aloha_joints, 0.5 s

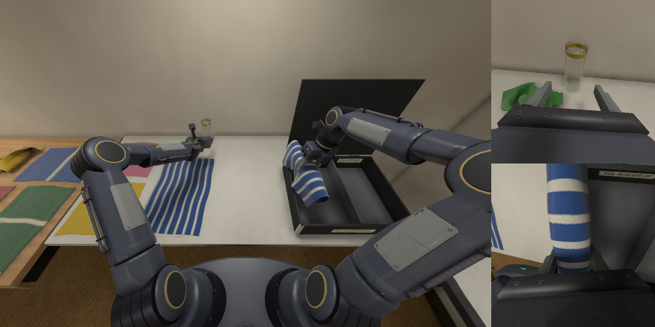R joints 19 21 22 92 -17 72 -3, 457 -238 194, -4 20 -98, 20 -96 -20, 56. L joints 18 52 22 85 -155 27 122, 741 228 113, 91 0 -42, 0 -100 0, 84. Torso joints 496. Base. Head 0 49. Camera 52 0 688, 66 0 -75, 0 -100 0
[0.307, 0.916, 0.375, 1.492, -2.712, 0.471, 2.135, 0.76, 0.325, 0.362, 0.384, 1.611, -0.295, 1.249, -0.054, 0.51, 0.496, 0.000, 0.000, 0.000, 0.001, 0.851]

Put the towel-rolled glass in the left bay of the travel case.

[0.307, 0.917, 0.375, 1.491, -2.711, 0.471, 2.134, 0.76, 0.468, 0.333, 0.297, 1.636, -0.256, 1.170, -0.103, 0.47, 0.497, 0.000, 0.000, 0.000, -0.002, 0.850]
